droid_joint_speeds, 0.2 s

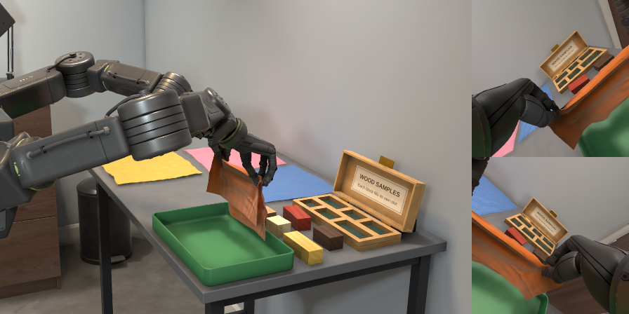R joints 122 45 -119 105 -115 59 -107, 603 -193 966, 17 -1 -99, 98 -7 17, 0, tips 12 31 105, 17 42 105, 3 40 106, -11 39 103, -23 40 92. L joints 105 17 -98 88 60 -71 75, 617 -11 963, 16 -1 -99, -98 7 -16, 0, tips 13 -30 105, 18 -41 105, 3 -39 106, -11 -38 102, -23 -40 92. Torso joints 595. Base. Camera -97 -1324 1412, 47 83 -29, 87 -49 2

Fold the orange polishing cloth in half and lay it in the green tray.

[-0.13, 0.24, -0.09, 0.05, -0.25, -0.19, -0.05, 1.00, 0.000, 0.000, 0.000, 0.000, 0.000, 0.000, 0.000, 0.000, 0.000, 0.000, 0.000, 0.000, 0.000, 0.000, 0.000, -0.16, -0.25, -0.06, -0.14, -0.23, 0.03, 0.19, 0.99, 0.000, 0.000, 0.000, 0.000, 0.000, 0.000, 0.000, 0.000, 0.000, 0.000, 0.000, 0.000, 0.000, 0.000, 0.000, 0.000, 0.000, 0.000, 0.00]
